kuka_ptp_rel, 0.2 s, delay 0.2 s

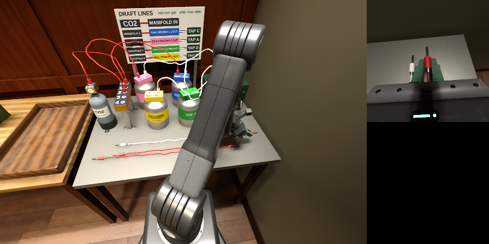R joints 32 49 113 -111 41 -23, 440 -371 73, 7 -76 -64, -100 -9 0, 14. Torso joints 403. Base. Head -2 45. Camera -87 -5 697, 71 -3 -71, -4 -100 0

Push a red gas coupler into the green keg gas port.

PTP_REL {A1 -3.67, A2 -6.64, A3 -0.75, A4 14.67, A5 0.12, A6 -11.96}
GRIP(0.3)
